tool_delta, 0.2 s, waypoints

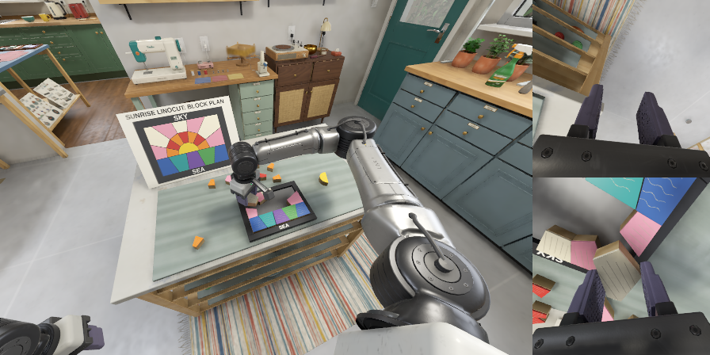R -66 504 375, 0 100 0, -52 0 -85, 45. L -378 506 -14, -1 100 0, -77 -1 -64, 42. Base. Head -60 47. Camera 1327, 0 74 68, 100 0 0

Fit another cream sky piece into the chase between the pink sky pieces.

R502499514500500500494 L500500500500500501500 B500500500 E501500
